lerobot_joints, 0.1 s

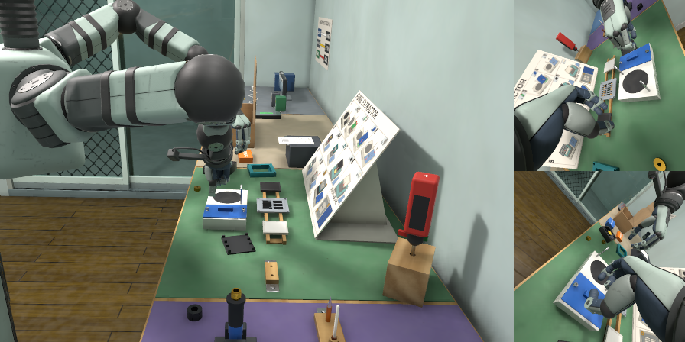R joints 118 59 51 133 33 7 -78, 393 -137 80, -1 3 -100, 57 82 2, 10, tips 14 23 90, 15 56 91, 5 36 63, -8 34 55. L joints 120 18 44 89 12 -28 -79, 528 11 126, 0 0 -100, -20 98 0, 20, tips 12 -23 105, 20 -55 106, 5 -56 105, -9 -34 56. Torso joints 715. Base. Camera -9 -966 495, 49 79 -36, 85 -52 3
{"right_j1.pos": 117.6, "right_j2.pos": 59.3, "right_j3.pos": 51.3, "right_j4.pos": 133.2, "right_j5.pos": 32.6, "right_j6.pos": 7.3, "right_j7.pos": -77.7, "right_grip.pos": 13, "right_thumb_x.pos": 14.4, "right_thumb_y.pos": 23.4, "right_thumb_z.pos": 90.3, "right_index_x.pos": 14.8, "right_index_y.pos": 55.8, "right_index_z.pos": 91.4, "right_middle_x.pos": 5.3, "right_middle_y.pos": 36.4, "right_middle_z.pos": 62.5, "right_ring_x.pos": -8.2, "right_ring_y.pos": 33.9, "right_ring_z.pos": 55.4, "left_j1.pos": 119.8, "left_j2.pos": 17.6, "left_j3.pos": 44.3, "left_j4.pos": 89.3, "left_j5.pos": 12.2, "left_j6.pos": -27.8, "left_j7.pos": -78.8, "left_grip.pos": 25, "left_thumb_x.pos": 12.1, "left_thumb_y.pos": -23.0, "left_thumb_z.pos": 104.7, "left_index_x.pos": 19.9, "left_index_y.pos": -55.4, "left_index_z.pos": 105.5, "left_middle_x.pos": 5.3, "left_middle_y.pos": -55.9, "left_middle_z.pos": 105.1, "left_ring_x.pos": -8.7, "left_ring_y.pos": -33.9, "left_ring_z.pos": 55.7, "t1.pos": 714.6, "forward.pos": 0.0, "left.pos": 0.0, "turn_left.pos": 0.0}

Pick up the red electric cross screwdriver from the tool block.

{"right_j1.pos": 128.1, "right_j2.pos": 64.3, "right_j3.pos": 52.1, "right_j4.pos": 133.3, "right_j5.pos": 41.9, "right_j6.pos": 3.9, "right_j7.pos": -67.3, "right_grip.pos": 13, "right_thumb_x.pos": 13.9, "right_thumb_y.pos": 23.8, "right_thumb_z.pos": 90.4, "right_index_x.pos": 14.3, "right_index_y.pos": 55.3, "right_index_z.pos": 91.4, "right_middle_x.pos": 5.3, "right_middle_y.pos": 36.3, "right_middle_z.pos": 62.5, "right_ring_x.pos": -8.2, "right_ring_y.pos": 34.0, "right_ring_z.pos": 55.6, "left_j1.pos": 119.8, "left_j2.pos": 17.6, "left_j3.pos": 44.3, "left_j4.pos": 89.2, "left_j5.pos": 12.2, "left_j6.pos": -27.8, "left_j7.pos": -78.8, "left_grip.pos": 25, "left_thumb_x.pos": 12.2, "left_thumb_y.pos": -23.1, "left_thumb_z.pos": 103.9, "left_index_x.pos": 20.1, "left_index_y.pos": -55.7, "left_index_z.pos": 104.8, "left_middle_x.pos": 5.2, "left_middle_y.pos": -56.1, "left_middle_z.pos": 105.2, "left_ring_x.pos": -8.7, "left_ring_y.pos": -33.9, "left_ring_z.pos": 55.8, "t1.pos": 714.5, "forward.pos": 0.0, "left.pos": 0.0, "turn_left.pos": 0.0}
